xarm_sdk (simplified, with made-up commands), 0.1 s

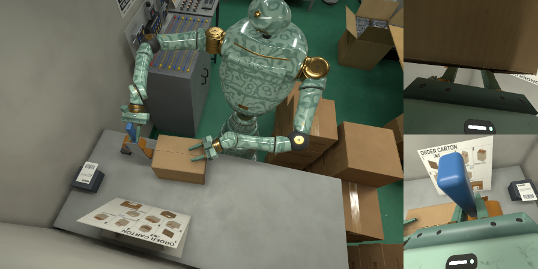R 626 -359 331, 78 25 -58, 33 -94 4, 22. L 531 -121 204, 61 -73 -31, 77 64 1, 51. Base. Camera 868 124 1148, -43 -23 -87, -46 89 -2
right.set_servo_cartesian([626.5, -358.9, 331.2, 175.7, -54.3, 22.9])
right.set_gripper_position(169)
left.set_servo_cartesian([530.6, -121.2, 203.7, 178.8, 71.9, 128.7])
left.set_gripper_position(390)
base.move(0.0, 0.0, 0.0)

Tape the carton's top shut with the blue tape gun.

right.set_servo_cartesian([615.5, -345.2, 328.5, 175.8, -55.0, 22.8])
right.set_gripper_position(3)
left.set_servo_cartesian([529.4, -119.8, 194.3, 179.5, 71.5, 129.4])
base.move(-0.1, 0.2, 0.0)
